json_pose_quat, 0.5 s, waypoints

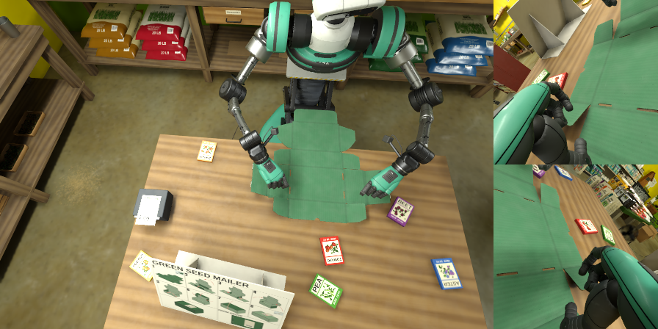R 625 -155 851, 10 9 -99, 65 75 13, 28, tips 16 17 107, 16 77 108, 6 43 74, -10 40 66, -21 39 60. L 621 200 852, 11 -10 -99, -68 71 -15, 28, tips 16 -17 107, 16 -76 108, 6 -43 74, -10 -40 66, -21 -39 60. Base. Camera 969 -195 1778, -40 -8 -91, -12 99 -4
{"right": {"position": [0.625, -0.155, 0.851], "rotation": [0.029, 0.352, 0.934, 0.060], "gripper": 0.028, "thumb": [0.016, 0.017, 0.107], "index": [0.016, 0.077, 0.108], "middle": [0.006, 0.043, 0.074], "ring": [-0.010, 0.040, 0.066], "little": [-0.021, 0.039, 0.060]}, "left": {"position": [0.621, 0.200, 0.852], "rotation": [0.030, -0.372, 0.925, -0.066], "gripper": 0.028, "thumb": [0.016, -0.017, 0.107], "index": [0.016, -0.076, 0.108], "middle": [0.006, -0.043, 0.074], "ring": [-0.010, -0.040, 0.066], "little": [-0.021, -0.039, 0.060]}, "base": [0.000, 0.000, 0.000]}

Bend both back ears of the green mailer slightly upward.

{"right": {"position": [0.519, -0.162, 0.839], "rotation": [0.024, 0.348, 0.935, 0.062], "thumb": [0.017, 0.017, 0.107]}, "left": {"position": [0.514, 0.202, 0.842], "rotation": [0.025, -0.371, 0.926, -0.066], "gripper": 0.027, "thumb": [0.017, -0.017, 0.107], "index": [0.016, -0.077, 0.108]}}
